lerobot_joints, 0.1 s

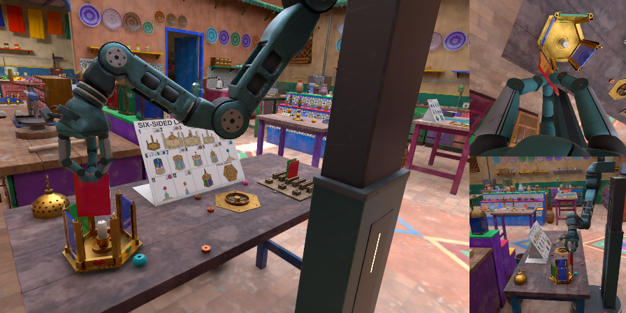R joints -65 26 97 16 -87 154, 261 448 241, 5 -2 -100, 8 -100 3, 1, tips 0 -8 152, 10 6 153, -7 4 151. Torso joints 799. Base. Camera -350 598 466, 70 -65 -29, -66 -75 6
{"j1.pos": -65.4, "j2.pos": 26.0, "j3.pos": 96.6, "j4.pos": 16.0, "j5.pos": -87.1, "j6.pos": 153.8, "grip.pos": 1, "thumb_x.pos": 0.0, "thumb_y.pos": -7.9, "thumb_z.pos": 151.7, "index_x.pos": 9.6, "index_y.pos": 5.5, "index_z.pos": 152.6, "middle_x.pos": -7.0, "middle_y.pos": 4.0, "middle_z.pos": 151.4, "t1.pos": 798.5, "forward.pos": 0.0, "left.pos": 0.0, "turn_left.pos": 0.0}

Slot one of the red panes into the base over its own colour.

{"j1.pos": -65.1, "j2.pos": 25.2, "j3.pos": 95.7, "j4.pos": 16.1, "j5.pos": -85.3, "j6.pos": 152.7, "grip.pos": 0, "thumb_x.pos": 2.0, "thumb_y.pos": 1.1, "thumb_z.pos": 147.5, "index_x.pos": -7.4, "index_y.pos": -8.5, "index_z.pos": 140.5, "middle_x.pos": 8.0, "middle_y.pos": 3.1, "middle_z.pos": 143.5, "t1.pos": 798.6, "forward.pos": 0.0, "left.pos": 0.0, "turn_left.pos": 0.0}
